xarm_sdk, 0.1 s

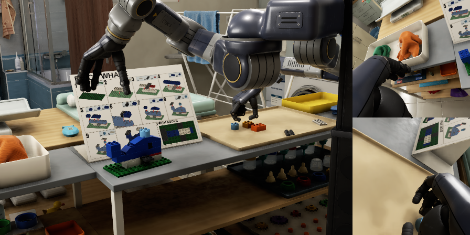R 384 -359 47, 0 1 -100, 58 81 1, 20, tips 17 22 107, 17 71 108, 6 44 74, -10 40 66, -22 39 60. L 401 333 292, 0 0 -100, -100 0 0, 96, tips 15 12 123, 21 -106 124, 4 -106 125, -13 -107 122, -28 -104 102. Base. Camera -352 1096 487, 57 -78 -25, -81 -58 -3
right.set_servo_cartesian([383.5, -359.1, 46.6, 179.7, -0.5, 144.3])
right.set_gripper_position(176)
right.move_thumb(16.6, 22.5, 106.5)
right.move_index(17.0, 71.1, 108.0)
right.move_middle(6.1, 43.6, 74.4)
right.move_ring(-9.9, 40.1, 66.0)
right.move_little(-21.7, 38.9, 59.7)
left.set_servo_cartesian([400.7, 332.6, 291.8, 179.8, 0.1, -90.0])
left.set_gripper_position(850)
left.move_thumb(15.1, 12.0, 123.1)
left.move_index(21.1, -105.7, 124.2)
left.move_middle(4.0, -106.2, 125.3)
left.move_ring(-12.5, -106.9, 121.5)
left.move_little(-28.1, -104.4, 102.2)
base.move(0.0, 0.0, 0.0)

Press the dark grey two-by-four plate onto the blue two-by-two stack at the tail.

right.set_servo_cartesian([382.9, -359.2, 46.9, 179.7, -0.5, 144.3])
right.set_gripper_position(174)
right.move_thumb(16.7, 22.5, 106.0)
right.move_index(16.7, 71.1, 108.1)
right.move_middle(6.1, 43.6, 74.2)
right.move_ring(-9.8, 40.1, 65.6)
right.move_little(-21.3, 39.1, 59.2)
left.set_servo_cartesian([400.3, 332.2, 292.0, 179.8, 0.1, -90.0])
base.move(6.8, 15.3, -6.5)
